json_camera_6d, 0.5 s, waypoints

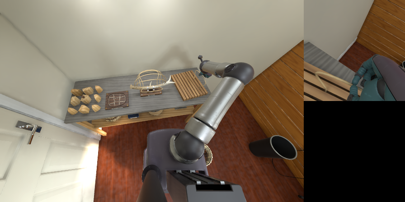R 468 -242 955, -11 27 96, 95 -25 18, 0, tips 18 37 107, 19 53 109, 6 43 74, -10 40 66, -21 39 60. Base. Head 0 60. Camera 865, 0 -50 -87
{"arm": {"position": [0.468, -0.242, 0.955], "rotation": [-0.285, -0.931, 0.230, 0.952, -0.247, 0.181], "gripper": 0.000, "thumb": [0.018, 0.037, 0.107], "index": [0.019, 0.053, 0.109], "middle": [0.006, 0.043, 0.074], "ring": [-0.010, 0.040, 0.066], "little": [-0.021, 0.039, 0.060]}, "base": [0.000, 0.000, 0.000], "head": [0.001, 1.048]}

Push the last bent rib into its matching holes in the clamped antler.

{"arm": {"position": [0.469, -0.261, 0.922], "rotation": [-0.285, -0.931, 0.230, 0.952, -0.247, 0.181], "gripper": 0.000, "thumb": [0.018, 0.039, 0.105], "index": [0.020, 0.049, 0.106], "middle": [0.006, 0.043, 0.070], "ring": [-0.010, 0.040, 0.062], "little": [-0.020, 0.040, 0.056]}, "base": [0.000, 0.000, 0.000], "head": [0.001, 1.047]}
